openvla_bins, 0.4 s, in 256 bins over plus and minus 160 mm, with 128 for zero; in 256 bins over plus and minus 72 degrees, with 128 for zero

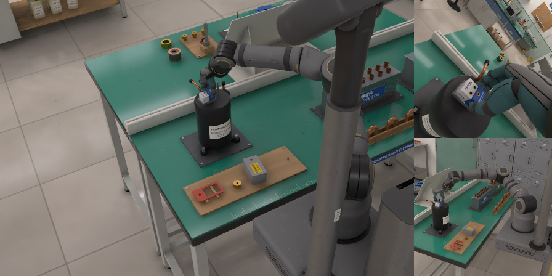R 8 -146 1519, 8 75 66, -47 -55 69, 25, tips 13 20 105, 20 58 105, 5 58 105. Base. Camera 1099, -7 -75 -66

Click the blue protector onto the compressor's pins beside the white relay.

128 133 131 128 128 128 26 128 135 125 127 123 127 128 124 126 128 128 128
